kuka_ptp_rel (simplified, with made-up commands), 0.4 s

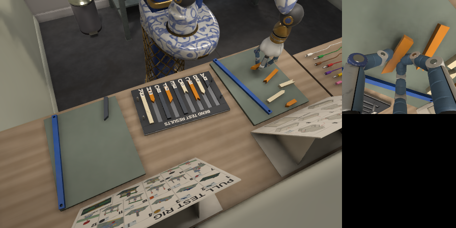R joints -26 26 5 112 -2 43 27, 421 216 55, -3 0 -100, 100 9 -3, 9, tips 0 -18 145, 6 8 141, -5 8 141. Torso joints 557. Base. Camera 839 -447 751, -44 23 -87, 43 90 3

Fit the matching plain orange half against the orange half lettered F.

PTP_REL {A1 4.87, A2 -5.28, A3 -3.59, A4 3.79, A5 2.96, A6 1.76, A7 2.86}
GRIP(0.0)
